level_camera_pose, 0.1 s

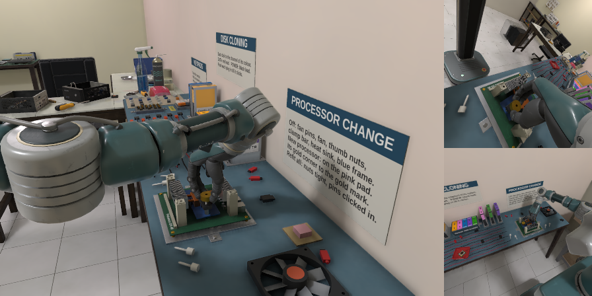R -36 356 600, 0 100 0, -75 0 66, 18, tips 15 31 124, 24 65 125, 6 63 125, -10 42 56, -22 42 51. Base. Camera 429, 0 38 92, 100 1 0
R491589400500600500425500566018t500500500i500500500m500500500r500500500l500500500 B500500500

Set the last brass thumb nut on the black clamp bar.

R491590400500600500425500566003t501516495i499491498m500492497
